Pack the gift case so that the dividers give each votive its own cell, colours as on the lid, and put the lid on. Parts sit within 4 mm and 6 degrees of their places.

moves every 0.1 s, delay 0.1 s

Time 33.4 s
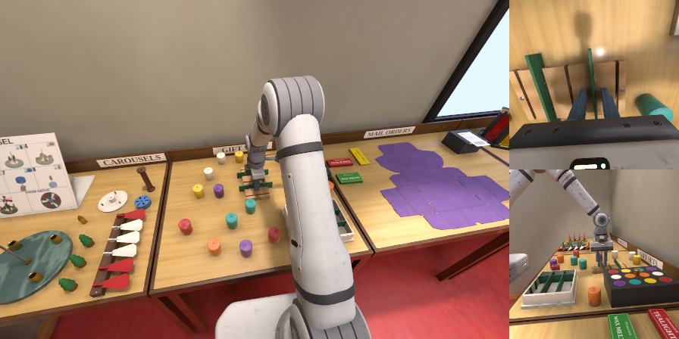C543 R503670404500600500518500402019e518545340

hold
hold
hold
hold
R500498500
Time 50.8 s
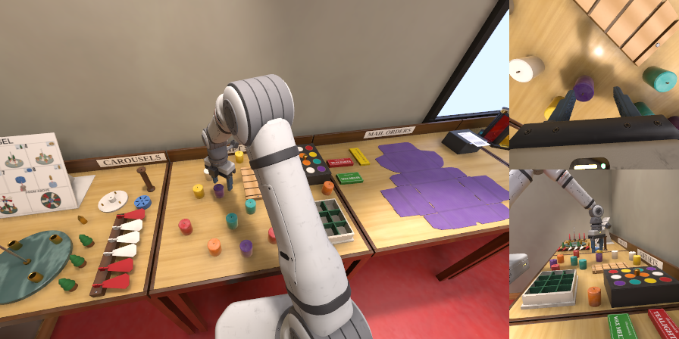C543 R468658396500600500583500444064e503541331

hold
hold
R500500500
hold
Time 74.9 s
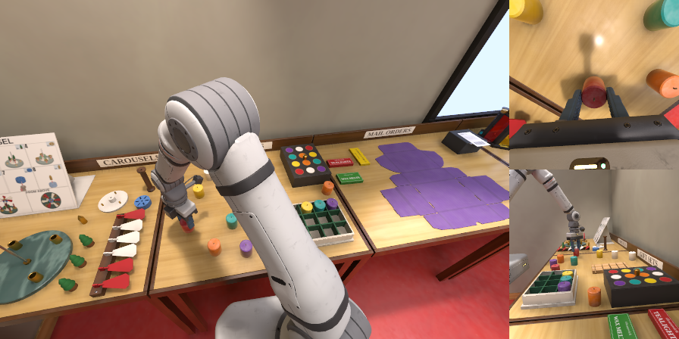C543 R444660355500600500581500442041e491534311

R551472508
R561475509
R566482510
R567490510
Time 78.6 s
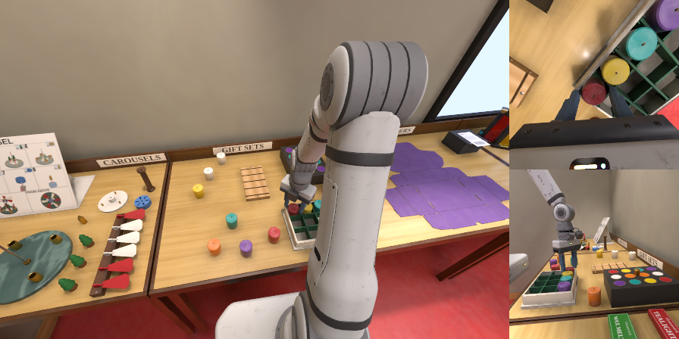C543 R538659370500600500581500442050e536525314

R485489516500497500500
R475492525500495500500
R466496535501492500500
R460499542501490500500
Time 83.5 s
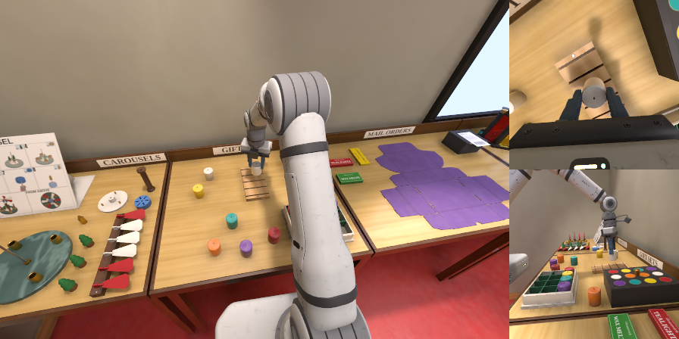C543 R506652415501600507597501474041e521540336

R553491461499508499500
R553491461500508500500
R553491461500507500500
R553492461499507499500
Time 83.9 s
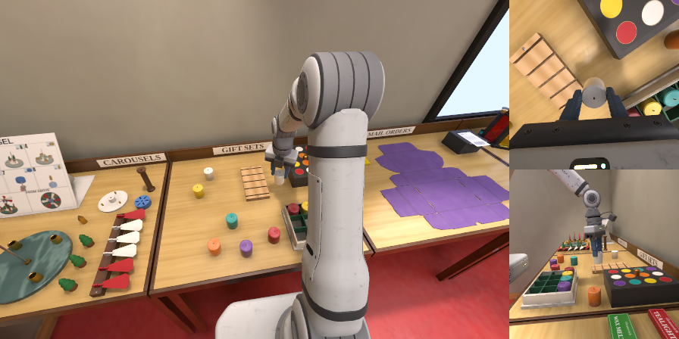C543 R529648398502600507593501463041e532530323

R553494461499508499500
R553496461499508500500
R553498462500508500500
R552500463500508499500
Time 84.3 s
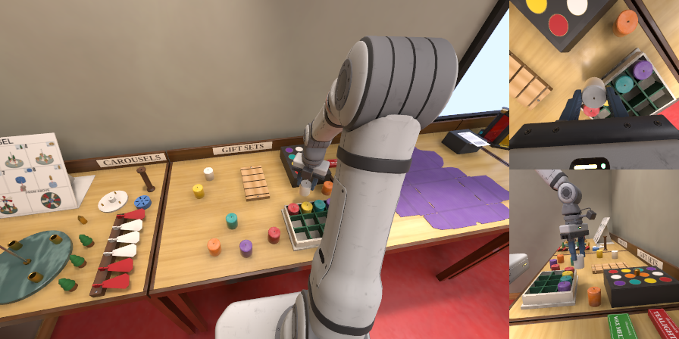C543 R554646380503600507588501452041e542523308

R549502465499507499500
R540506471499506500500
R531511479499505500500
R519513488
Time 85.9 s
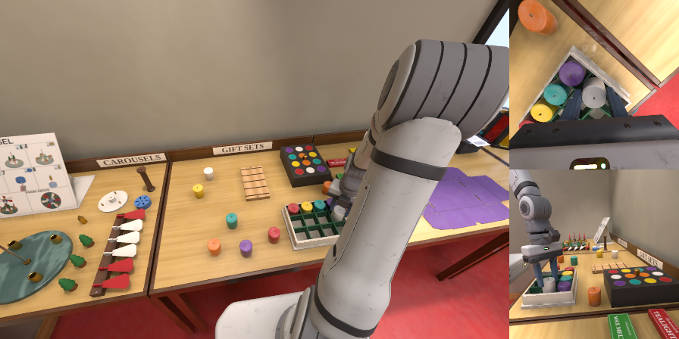C543 R578659364504600505582500442041e552525310

R500509499
R500505500
R500503500500500500509
hold
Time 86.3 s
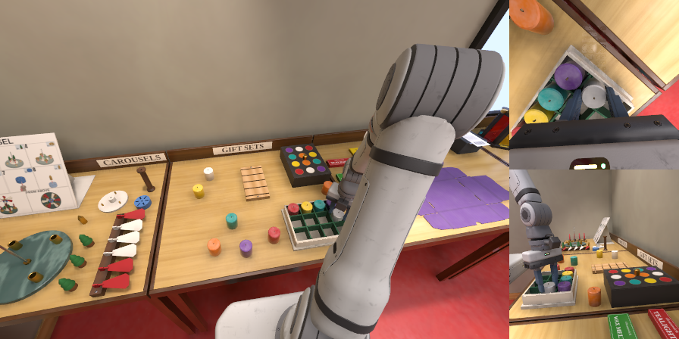C543 R578663364504600505582500442042e554527314

hold
hold
R500499500
R500493500
R500486501
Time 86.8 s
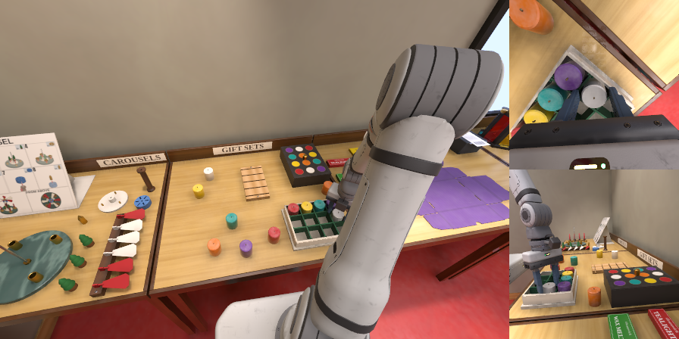C543 R578663364504600505582500442050e553527313

R500483505
R501485512500499500514
R502489525499496501500
R502493538498494501500
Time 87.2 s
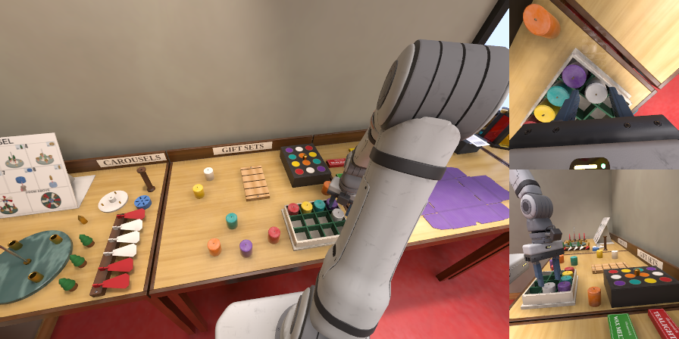C543 R578656367504600505582500443050e552526312

R503498551497492501500
R504501558497491502500
R504503556498492502500
R504505547499493501500
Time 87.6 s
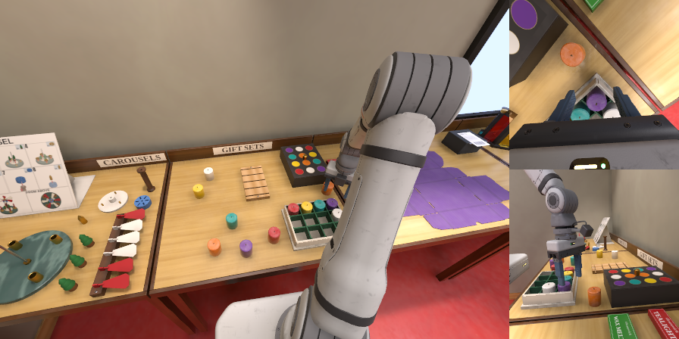C543 R579655386502600502588500452064e554532323

R502507532499495501500
R501508519500497500500
R501505508
hold
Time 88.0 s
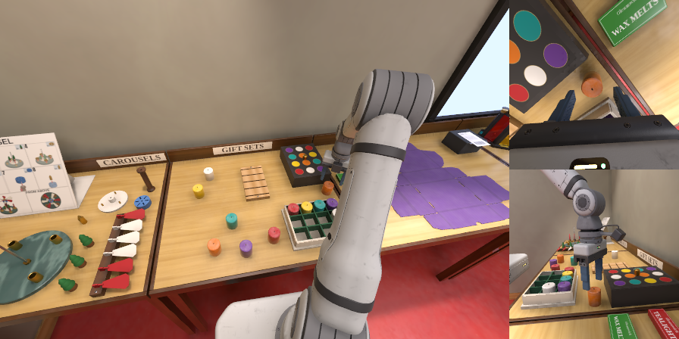C543 R580658402500600500591500459064e556541334

hold
hold
R498505499
R496511498
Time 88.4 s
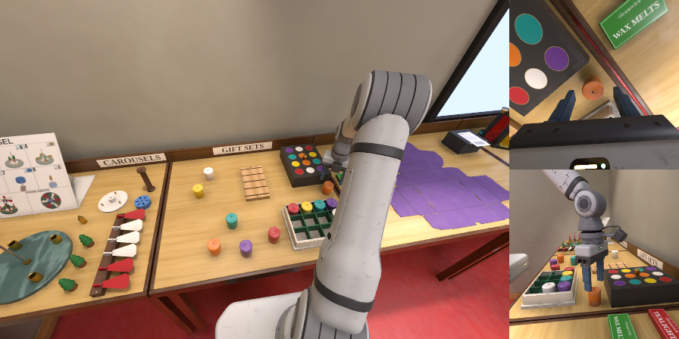C543 R580658402501600501591500459064e556541334

R497516498
R499517499
R500513500
R500507500500500501474
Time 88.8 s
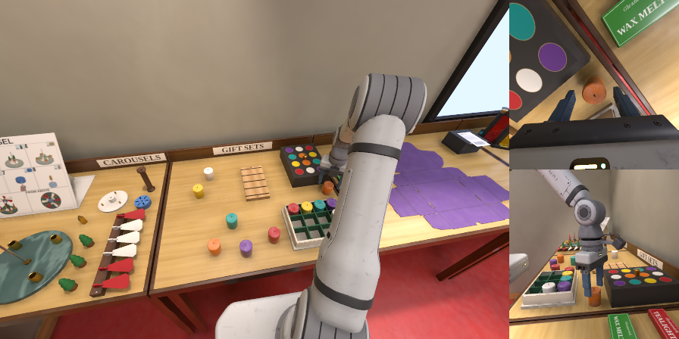C543 R579665401501600500591500459064e557543337

hold
R501500500500500500500
hold
hold
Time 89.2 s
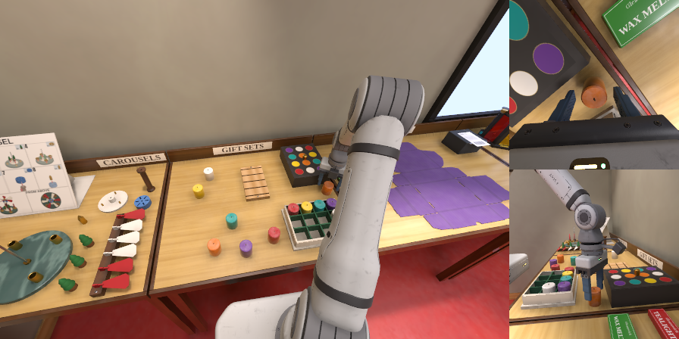C543 R579666401500600500591500459064e557544337

hold
hold
hold
R500498499
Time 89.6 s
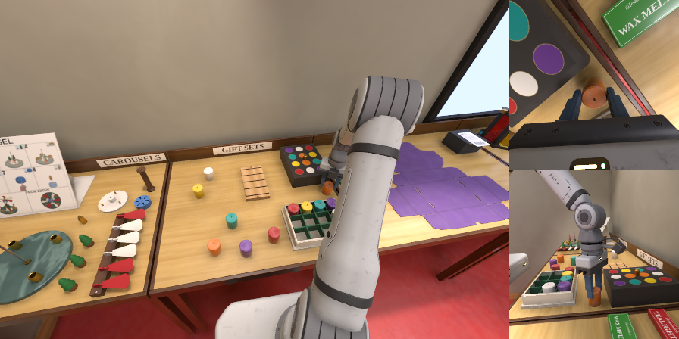C543 R579666401500600500591500459042e557544337

R500492499
R500484500
R500475500
R499469499
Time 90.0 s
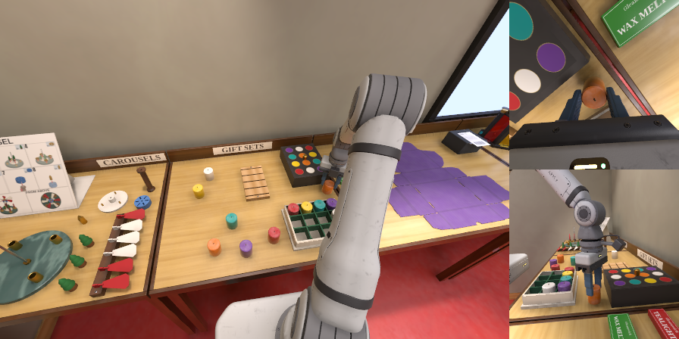C543 R579663401500600500591500459041e557542335

R497467492500501500500
R494469483500502500500
R490476470500504500500
R485485459499506500500
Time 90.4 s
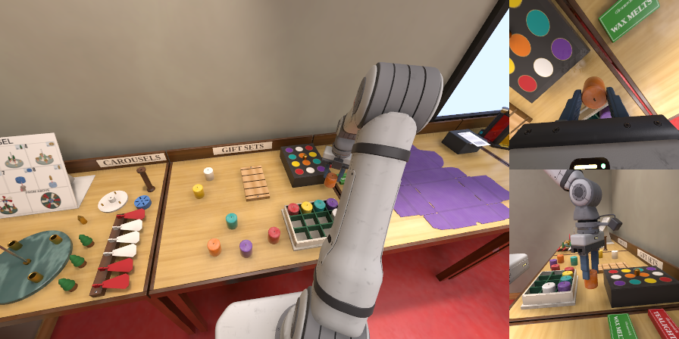C543 R577648396500600501590500457041e552532324

R482492450499508500500
R481497446500508500500
R481501447500507500500
R484504454499507500500
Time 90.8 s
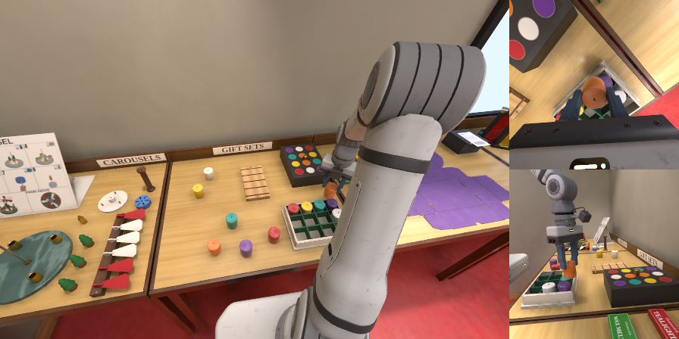C543 R570646375500600501585500448041e547523308

R488507466499505500500
R492510478499503501500
R496512489
R499512497
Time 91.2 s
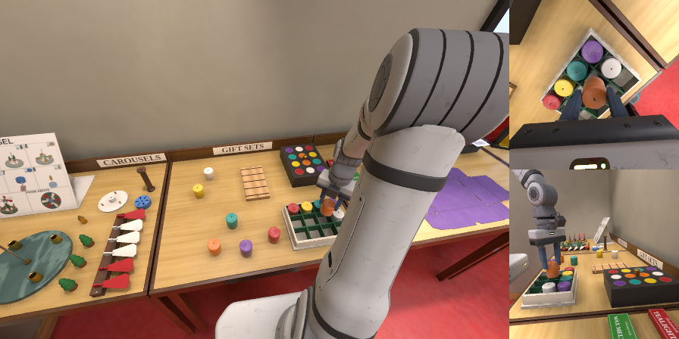C543 R565649362500600500582500442041e545521304

R500508499500500500500
hold
hold
hold
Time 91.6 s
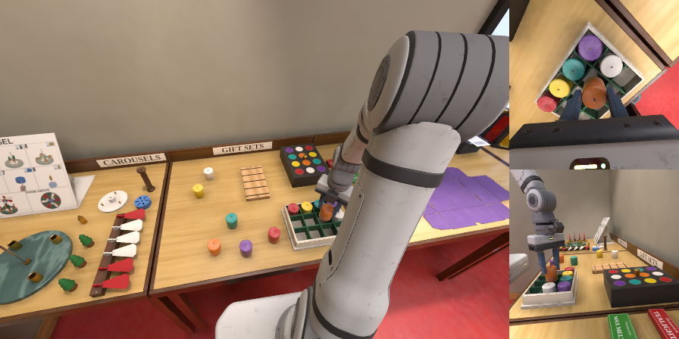C543 R565652361500600500581500442041e546522305

R500502501
R500506501
R500511501
R500515501
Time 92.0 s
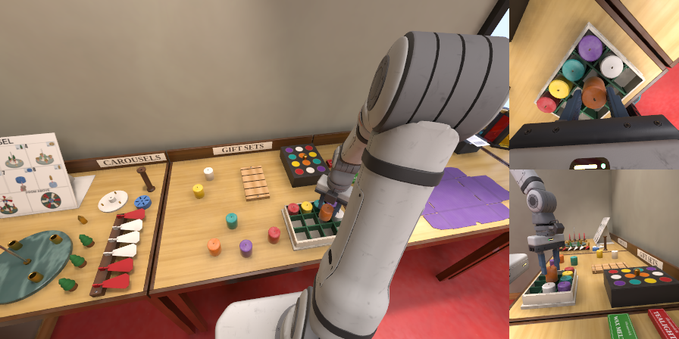C543 R565654362500600500581500442041e547523307

R500517500
R500515500
R500512500
R500509500
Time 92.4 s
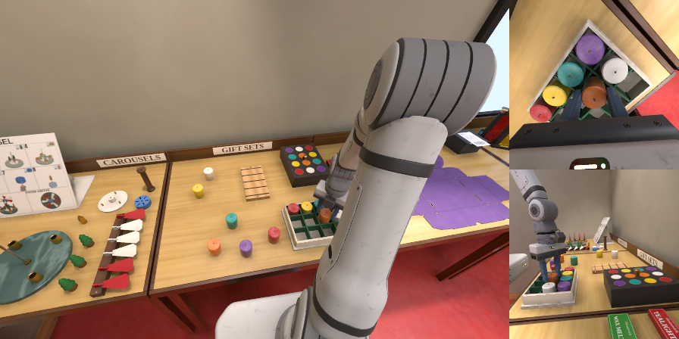C543 R565661362500600500582500442041e548525313

R500506499
R500502500500500500510
R500500500500500500509
hold
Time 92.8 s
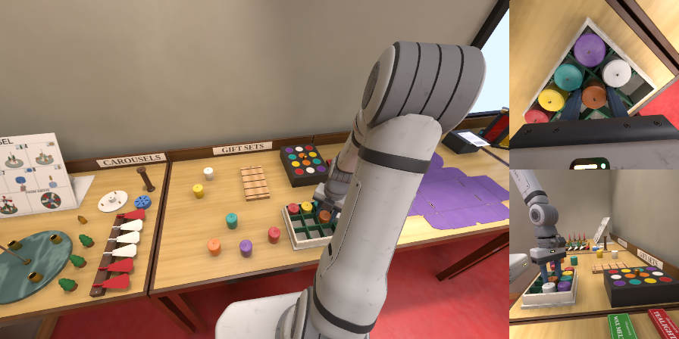C543 R565663362500600500581500442046e549526314

hold
R500499500
R500493500
R499486499
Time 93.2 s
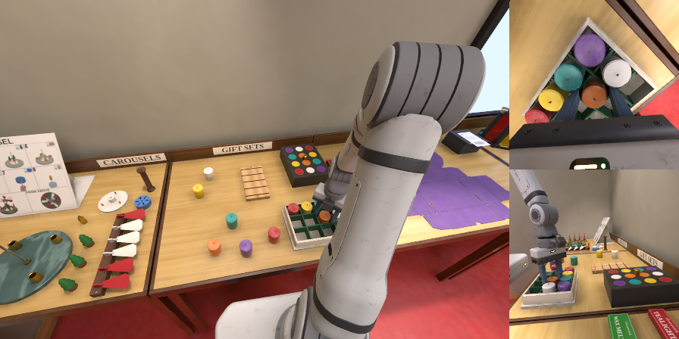C543 R565663362500600500582500442050e549526313

R495484498
R488485496500500500514
R474489493
R461493489
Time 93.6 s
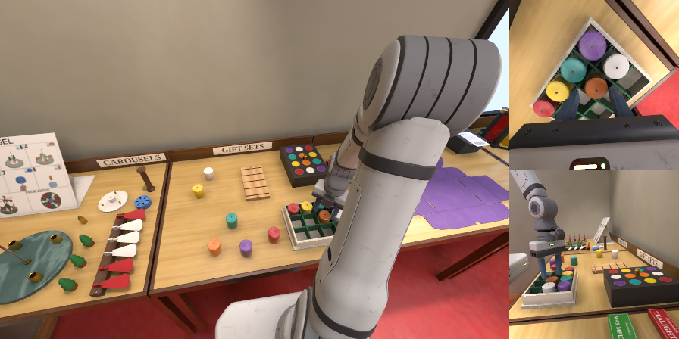C543 R561656361500600500581500442056e544522307

R449496486
R441499484500500500500
R437500483
R436501482
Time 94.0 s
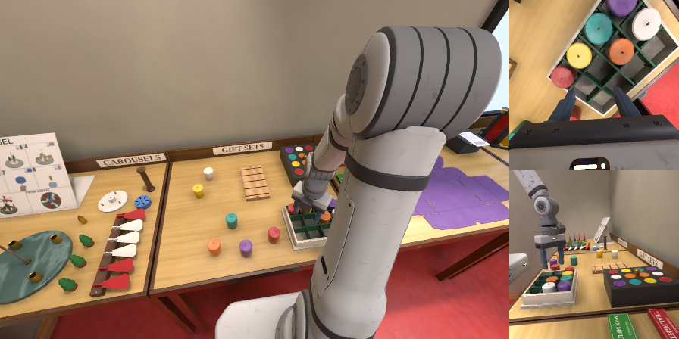C543 R539655355501600500581500442064e534520301

R436502482
R436503482
R436503483
R436503483500500500500
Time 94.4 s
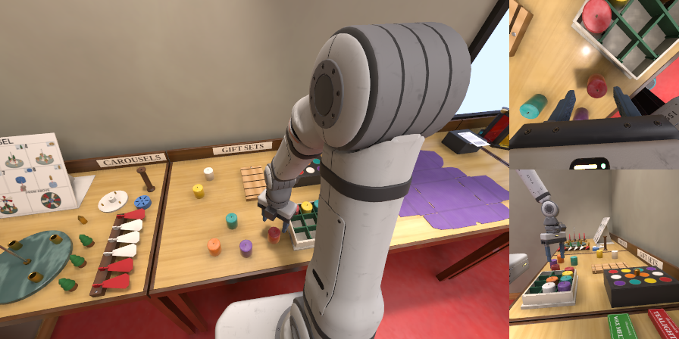C543 R511656347501600500581500442064e525519298

R435503483
R436503483
R441503484
R447503486
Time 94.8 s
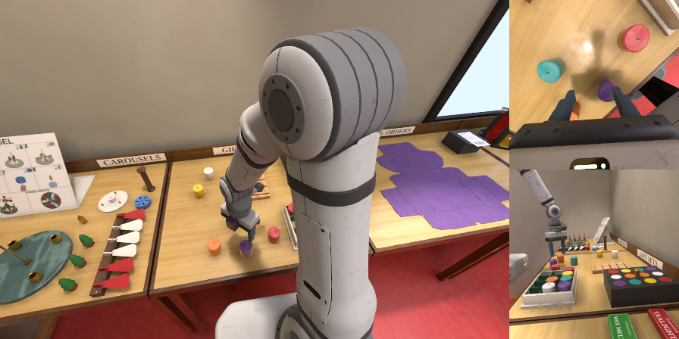C543 R488657340501600501582499442064e516521298

R460503490
R473503493
R487502497
hold
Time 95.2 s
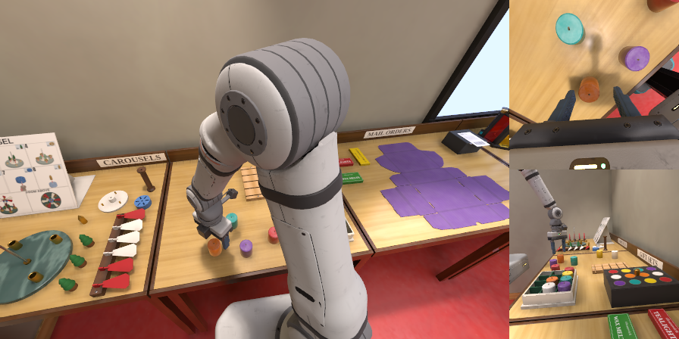C543 R469658335501600500581500442064e506523298

hold
hold
R497500500
R495502500
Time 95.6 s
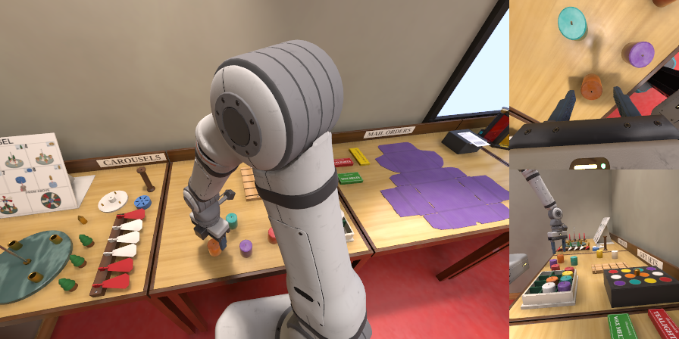C543 R469658335500600500581500442064e506523298

R496506500
R498511500
R500515500
R500516500
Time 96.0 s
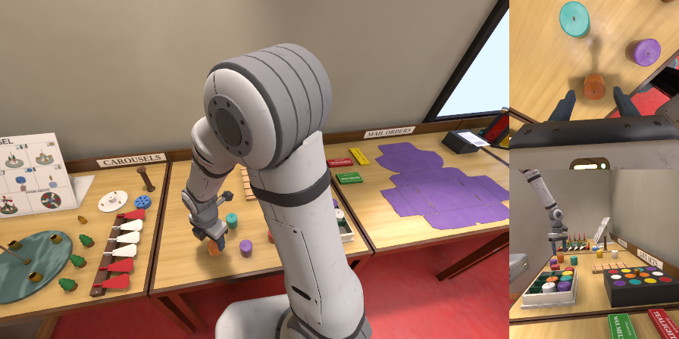C543 R468661335500600500581500442064e504524300

R500512500
R500507500500500500474
hold
hold
